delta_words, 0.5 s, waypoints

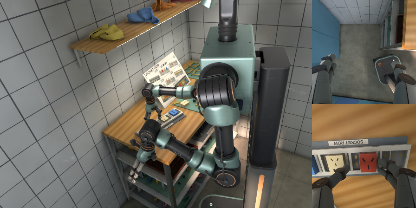R -154 944 1203, 0 100 0, -78 0 -63, 65, tips 0 -41 145, 12 40 146, -12 40 146. L -176 795 686, -28 96 9, 60 11 79, 126, tips 0 75 145, 12 -74 147, -12 -74 147. Base. Camera 1011, -9 56 82, 99 15 0

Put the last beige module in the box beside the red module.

R right 134 up 19 away 134 ccw 1 open 1t500500500i500500500m500501500 L right 1 away 1 B500500500
